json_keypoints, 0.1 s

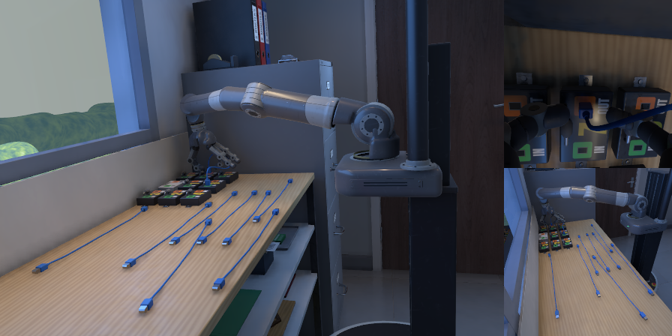R 751 -264 44, -11 -12 -99, -99 -3 12, 40, tips 0 -33 159, 30 123 159, 0 31 160, -30 121 160. Base. Camera -11 1330 378, 33 -92 -19, -94 -32 -9
{"arm": {"points": [764.3, -249.7, 162.7, 780.8, -263.2, 40.8, 721.2, -265.1, 47.8], "thumb": [0.0, -32.7, 158.6], "index": [30.3, 122.7, 158.5], "middle": [0.0, 30.6, 160.0], "ring": [-30.3, 120.8, 160.5]}, "base": [0.0, 0.0, 0.000]}

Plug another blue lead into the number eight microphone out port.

{"arm": {"points": [761.9, -246.0, 187.6, 778.2, -260.5, 66.0, 719.9, -260.4, 72.3], "thumb": [0.0, -32.3, 158.2], "index": [30.3, 124.8, 156.5], "middle": [0.0, 29.9, 160.5], "ring": [-30.3, 125.2, 157.0]}, "base": [0.2, 0.0, 0.000]}
